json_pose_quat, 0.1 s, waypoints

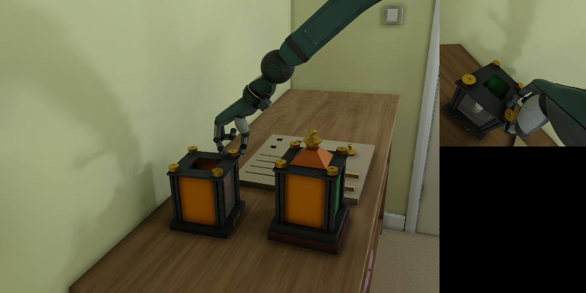R 559 -431 953, 0 1 -100, 74 -67 0, 14, tips 8 26 124, 23 65 125, 7 44 69. Base. Camera 910 433 1353, -32 -87 -38, -93 37 -6
{"arm": {"position": [0.559, -0.431, 0.953], "rotation": [0.003, -0.915, -0.403, -0.001], "gripper": 0.014, "thumb": [0.008, 0.026, 0.124], "index": [0.023, 0.065, 0.125], "middle": [0.007, 0.044, 0.069]}, "base": [0.000, 0.000, 0.000]}

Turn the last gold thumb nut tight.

{"arm": {"rotation": [-0.002, -0.917, -0.399, -0.001], "gripper": 0.000, "thumb": [0.006, 0.040, 0.123], "index": [0.026, 0.052, 0.122]}}
